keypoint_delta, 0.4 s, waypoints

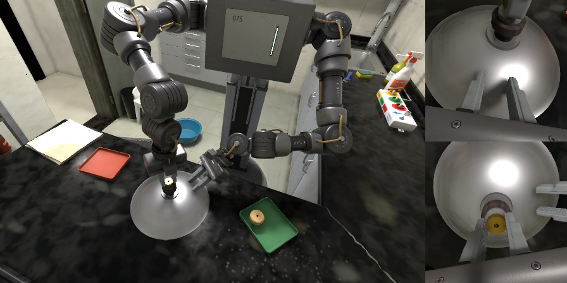R -105 542 402, -1 100 0, 88 0 48, 25. L -29 605 437, -70 64 -33, -43 0 91, 30. Camera 1418, 4 68 74, 100 -6 0

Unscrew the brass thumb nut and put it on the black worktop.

R500500499539501486463500513 L500504499502502498498502506
